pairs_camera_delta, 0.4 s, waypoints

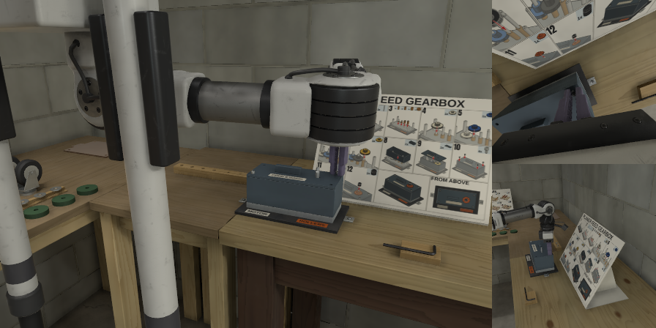R 219 14 897, 1 95 31, 80 18 -58, 9. Base. Camera 399, -1 -95 -31

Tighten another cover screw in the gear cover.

position x=+1 y=+0 z=+0 rotation rx=+0.5 ry=+48.2 rz=+15.8 grip=-9 | base forward=+0 left=+0 turn_left=+0.0
